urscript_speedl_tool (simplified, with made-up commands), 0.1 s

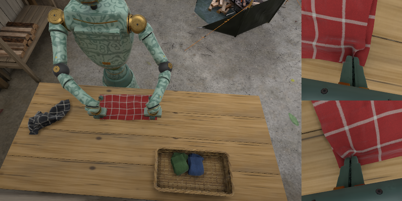R -330 1099 471, 0 99 11, 100 1 -5, 2. L 24 1097 464, 0 100 9, 100 1 -6, 2. Base. Camera 1900, 1 88 48, 100 -1 0

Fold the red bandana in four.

right: speedl(in_tool([-0.001, 0.003, 0.010, 0.00, 0.00, 0.00]), a=5)
right: rq_move(255)
left: speedl(in_tool([-0.004, 0.006, 0.017, 0.00, 0.00, 0.00]), a=5)
left: rq_move(255)
set_base([0.000, 0.000, 0.00])
